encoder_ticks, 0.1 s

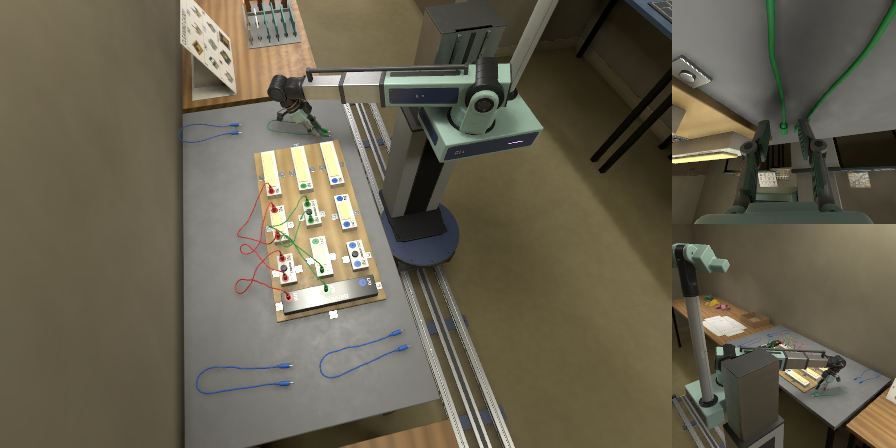R joints 115 79 117 117 -3 -113 -6, -197 -498 29, 19 53 -83, -94 34 0, 36. Torso joints 705. Base. Camera 881 -663 1096, -50 12 -86, 22 98 0
3358,2952,117,117,2009,759,1981,36,705,0,0,2048

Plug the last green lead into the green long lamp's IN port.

3360,2957,103,102,2008,754,1978,36,705,0,0,2048
